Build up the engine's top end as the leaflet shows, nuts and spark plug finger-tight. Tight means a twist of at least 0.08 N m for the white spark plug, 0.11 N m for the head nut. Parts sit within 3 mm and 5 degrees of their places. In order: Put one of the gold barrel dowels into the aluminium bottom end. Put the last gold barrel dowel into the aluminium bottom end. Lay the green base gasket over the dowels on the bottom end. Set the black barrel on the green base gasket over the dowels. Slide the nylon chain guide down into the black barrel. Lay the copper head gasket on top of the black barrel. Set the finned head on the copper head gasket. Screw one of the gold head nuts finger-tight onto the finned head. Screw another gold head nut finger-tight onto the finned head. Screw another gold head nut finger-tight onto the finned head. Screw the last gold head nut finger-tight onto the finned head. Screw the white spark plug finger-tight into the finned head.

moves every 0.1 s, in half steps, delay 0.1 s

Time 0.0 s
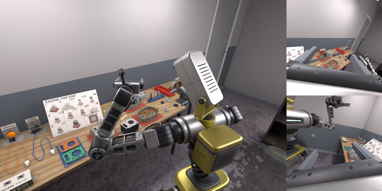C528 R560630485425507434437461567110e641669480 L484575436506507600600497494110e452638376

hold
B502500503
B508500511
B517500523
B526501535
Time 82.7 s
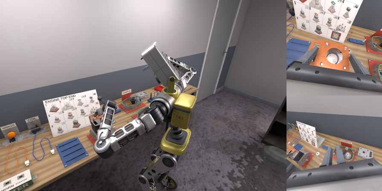C528 R501612588421557522528500596013e609612580 L425666485454568556577499564102e455645385

L500546500
L500544500
L500536500
L500524500
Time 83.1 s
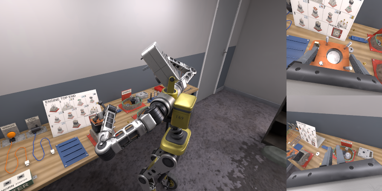C528 R501612588421557522528500596013e609612580 L425675485454568556577499564102e457648383

hold
L500504500
hold
hold
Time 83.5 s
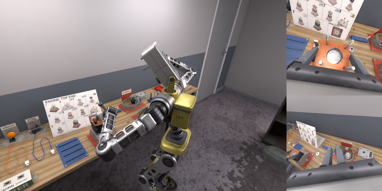C528 R501612588421557522528500596013e609612580 L425677486454568557577499564102e458649383

R500500500500500500540 L500504500500500500510
R500500500500500500540
R500500500500500500540
R500500500500500500540
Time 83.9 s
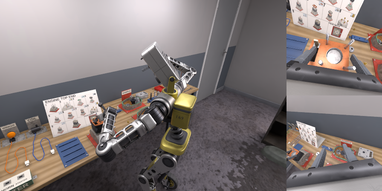C528 R501612588421557522528500596066e609612580 L425678485454568557577498564110e458649383

R500500500500500500540 L500498500
R500500500500500500516
hold
hold
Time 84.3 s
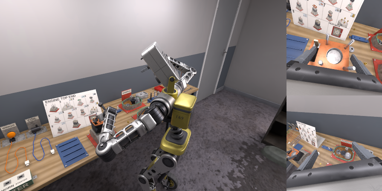C528 R501612588421557522528500596110e609612580 L425677485454568557577499564110e458649383

R498514510 L500494498
R495538526500502500500 L502482496
R490564542 L504462492500498502500
R488580552500502500500 L509440486502496502500
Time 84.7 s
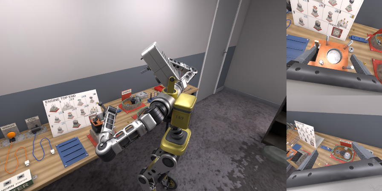C528 R500617591421557523528500596110e611612578 L426675485454568557577499564110e458648383

R490580550500502500500 L509422476502494502500
R492566542 L509410466504492504500
R495544528500502500500 L510406458506490506500
R497520512 L508408450506490506500
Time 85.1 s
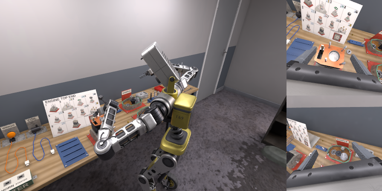C528 R498633601422557524529501596110e612610577 L427657479449565556573499568110e457642380

L504410444504490504500
L503414438504490504500
L499418434504490506500
L495420430506492506500
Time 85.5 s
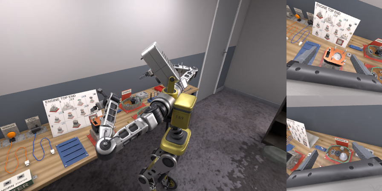C528 R498634602422558524530501595110e612610577 L428638466442561554568500573110e461632371

L491424428504492504500
R500500500 L487428423502494504500
L483432421502496502500
L479434419
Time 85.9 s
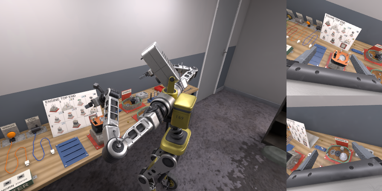C528 R498634602422557524530501595110e612610577 L426622450437558552564500577110e473621359

L479448425e565468469
L483468437e555478478
L488484457e537490486
Le518494493
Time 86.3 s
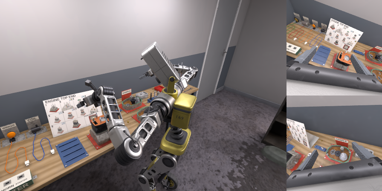C528 R498634602422557524530501595110e612610577 L422612436437557552564499577110e488613351

L498500498
hold
hold
hold
hold
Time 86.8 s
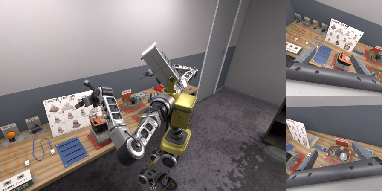C528 R498634602422558524530501595110e612610577 L421612435437558552564499577110e490612350

L500502500
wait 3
R500504500 L500506502e498506500
R500516500e500518500 L500516500e500518500
R500530500e500532500 L500528500e500530500
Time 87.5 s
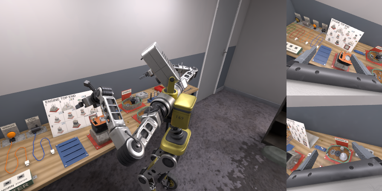C528 R498635602422557524530501595110e612610577 L421613435437557552564499577110e490612350

R500530500e500534500 L500530500e498534498
R500518500e500520500 L500518500e498520500
Le500506500
hold
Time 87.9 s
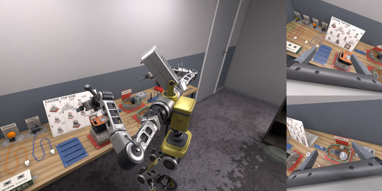C528 R498640602422557524530501595110e612616577 L421618435437558552564499577110e490618350

hold
hold
hold
B503500506
B511500521
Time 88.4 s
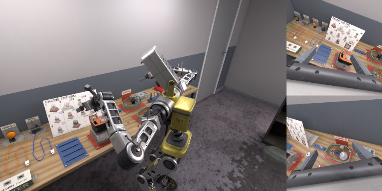C528 R498640602422557524530501595110e612616577 L421618435437558552564499577110e490618350

R496500500 B521501538
L496502500 B529501551
B531501554
B526501546
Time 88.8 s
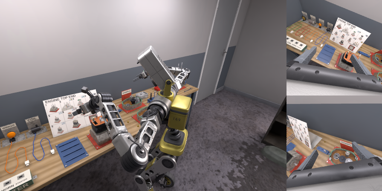C528 R478640599420557516520501598110e593616586 L418618425432558546556500583110e494618348

B517501530
hold
R506498500 L504498502
hold
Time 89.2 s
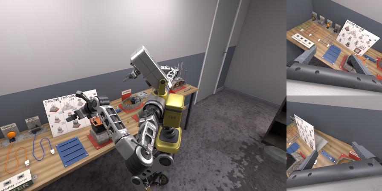C528 R457640594419558508511501599110e574616593 L414618415428558539547499588110e499618346

hold
hold
hold
L500500500
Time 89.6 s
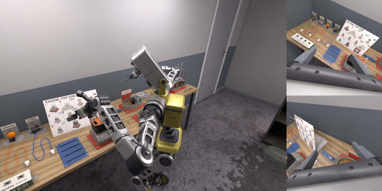C528 R459640594419558509511501599110e575616592 L415618416428558539548499588110e498618346

hold
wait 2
R513496527500518496500
R528496557498540492500
R541510578496556490500
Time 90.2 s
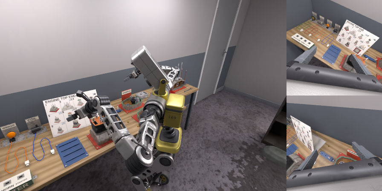C528 R460639598421559516520500598110e575615592 L415618416428558539548499588110e498618346

R546532588496564490500
R548548588495568488500
R549554584492568490500
R545558576490568490500
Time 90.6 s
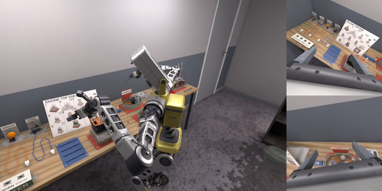C528 R471646616441566546562501578110e576614591 L415618416428558539548499588110e498618346

R543560568490568492500
R541564562490570492500
R542566558488570494500
R540568554488568495500
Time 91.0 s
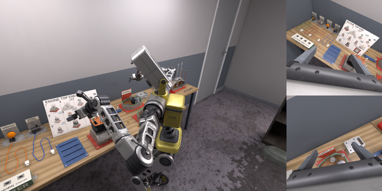C528 R480660630474573563593500538110e568618595 L415618416428558539548499588110e498618346

R540570552488568497500
R538572548486568497500
R538574546486568499500
R536578544488568501500
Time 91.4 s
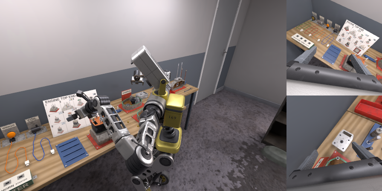C528 R489675641507579560599500488110e558628599 L415618416428558539548499588110e498618346

R534582543490568504500
R534584543490566506500
R532584541490562506500
R527572535492552506500
